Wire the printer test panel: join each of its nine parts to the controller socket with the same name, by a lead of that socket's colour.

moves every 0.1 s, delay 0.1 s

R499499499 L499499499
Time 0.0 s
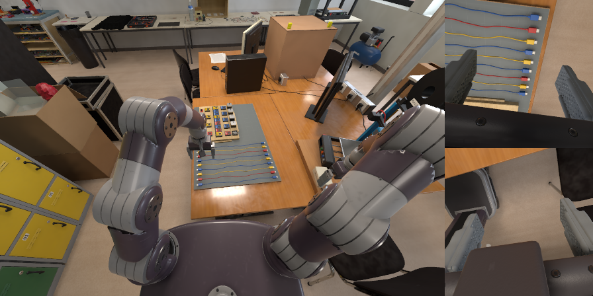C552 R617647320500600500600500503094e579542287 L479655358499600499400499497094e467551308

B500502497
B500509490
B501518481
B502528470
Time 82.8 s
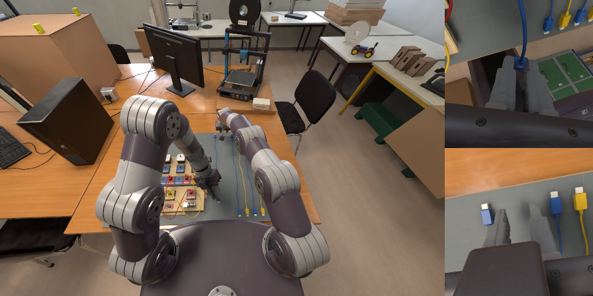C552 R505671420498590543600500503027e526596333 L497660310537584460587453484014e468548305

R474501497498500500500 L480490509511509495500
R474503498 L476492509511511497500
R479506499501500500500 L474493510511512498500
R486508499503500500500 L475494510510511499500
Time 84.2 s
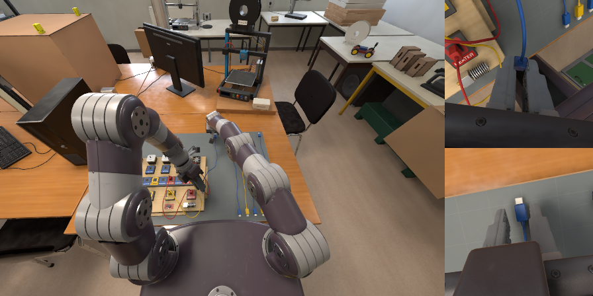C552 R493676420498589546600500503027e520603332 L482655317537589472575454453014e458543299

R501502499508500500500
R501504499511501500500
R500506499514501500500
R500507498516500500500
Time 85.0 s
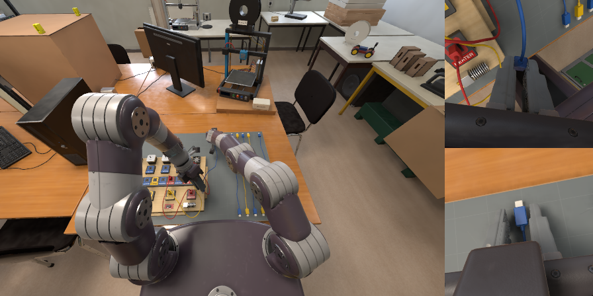C552 R493681420499568573600500502027e520610322 L482655317537589472575454453014e458543299

R501503499505500500500
R501502499503500500500
Re499503499
hold
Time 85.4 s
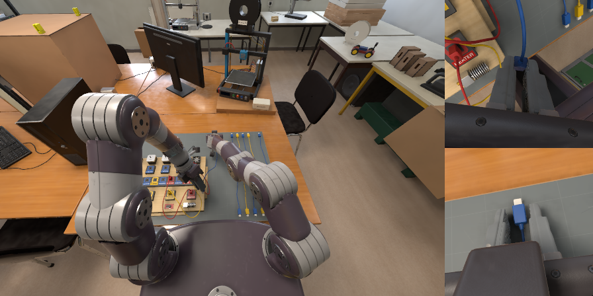C552 R493682420499564577600500502027e521614320 L482655317537589472575454453014e458543299

hold
R500500499500500500473
R500499499
hold
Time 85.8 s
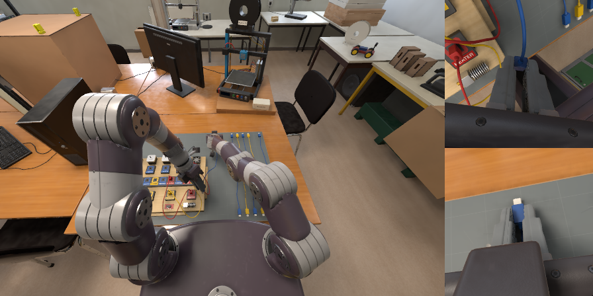C552 R493683420499564577600499502014e521614320 L482655317537589472575454453014e458543299

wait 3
R501494497499500500500 L499498499501501500500e499502494
R501488494497501501500 L498496499502502500500
R501480489494502502500e498463504 L495493499504504500500e499500494
R500474486491503503500e497452506 L493489500506505500500e497493486
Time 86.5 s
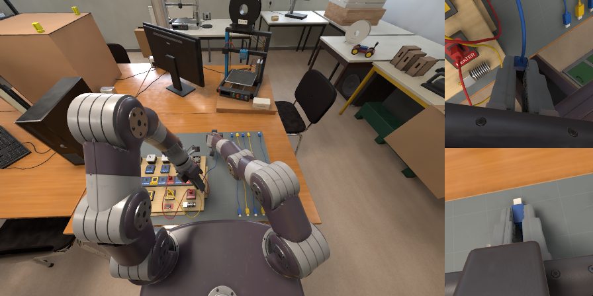C552 R493678418499566575600501501014e521605320 L481653317536589473574455451014e458541296

R499474482488505505500e497451505 L491488500508506501500e497492481
R499475480486507508500e498473503 L490487500510507501500e496490479
R498476479486508510500 L489486500510508500500
R497480479486509512500 L489486500510509499500
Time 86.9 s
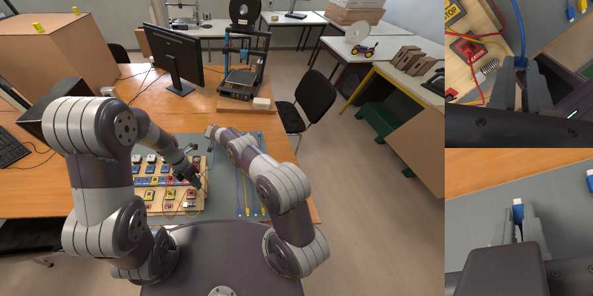C552 R493669411498578563599509492014e521590319 L477649317534592481569462439014e456538288

R497482480486509513500 L490485500509509499500
R497481480487508514500 L490485500509509499500
R497481480488508514500 L490485500510509498500
R497480480488507514500 L490485500510509497500
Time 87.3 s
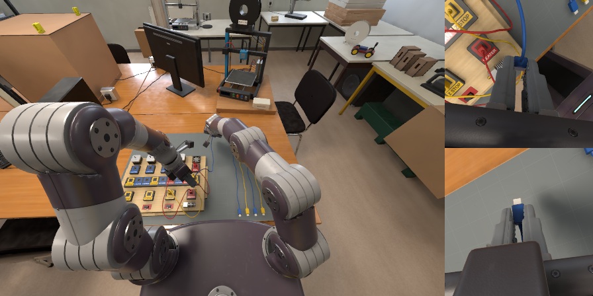C552 R491661403489587549594524478014e524580318 L473643318534593490560470426014e455534279

R496480480489506514500 L490485500510509497500
R495479481490506515500 L490486502509509497500
R495479480491506515500 L489486505509509498500
R496477480491506515500 L488486510509509500500
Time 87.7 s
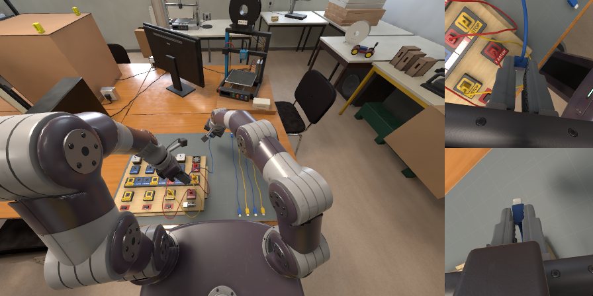C552 R489653395475589538585539465014e528572315 L468637319538592498548478415014e453533273

R497475478491508513500 L486486516510509502500
R496472476490510512500 L484486521510508503500
R496470473489511510500 L483487523510507503500
R496468472489512509500 L483487525510507504500
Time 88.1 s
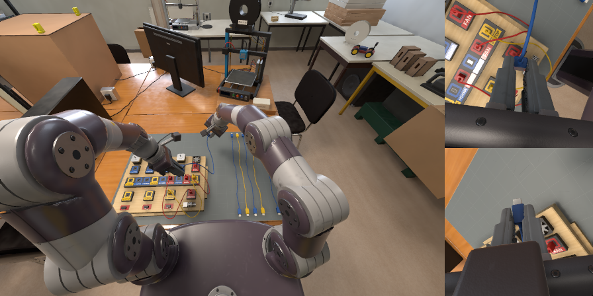C552 R487643386463588530572548450014e532563308 L462631326537593506537491408014e452533272

R497467471489513509500 L483487525511507504500
R496466470489514509500e505464483 L483487525511508503500e498501501
R492472471490514508500e502475493 L482491519509508502500e495502506
R487479472490514508500 L480497512508508501500
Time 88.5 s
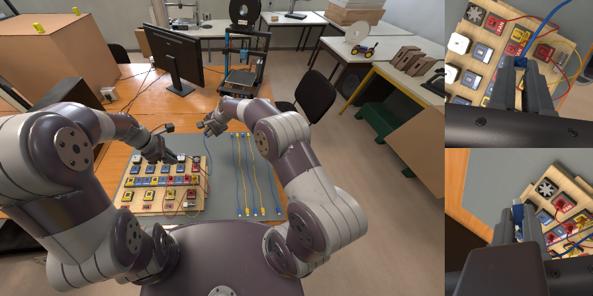C552 R485630375457587525554547431014e534551300 L455627337534593516526507404014e451533274

R481490473490515506500 L477504503506508499500
R476500473490515504500 L475510494503508498500
R470508474490515503500 L473515487501508498500
R467513475490516503500 L473518485500509498500
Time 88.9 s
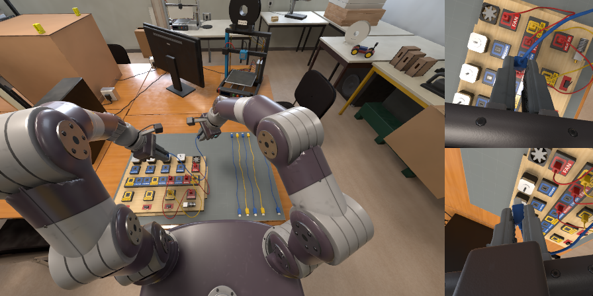C552 R476627364456587523534540415014e531549295 L445629338538591518515513402014e445535278

R467515476490516504500 L475520485499508497500
R468516477490515505500 L478522488498507497500
R471521482489512505500 L482525494497506496500
R475527488488509506500 L486528499496504494500
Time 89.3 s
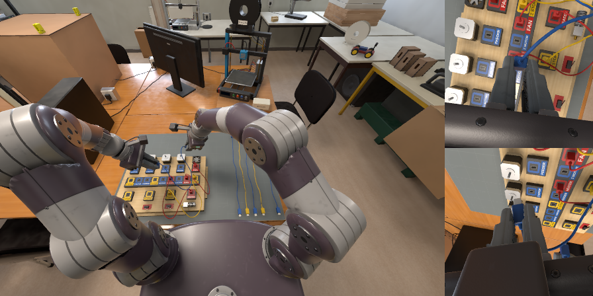C552 R463634354456588519512527405014e524552296 L435638333545589512504511401014e436540286

R480533498486506508500 L490531505495502493500
R484538505485503510500 L493533508495501493500
R487541509487501511500 L494534510496500493500
R490540510490500511500 L495534509497500492500
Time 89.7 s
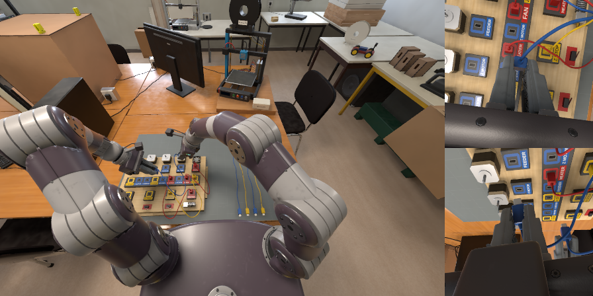C552 R454649354448585505503508400014e519564306 L430651335555584504502503400014e425552298

R492536509493500510500 L497532507498500492500
R494531507496500508500 L498529506499499493500
R496524505499500506500 L499524504500499496500
R499517503 L500518502500500498500
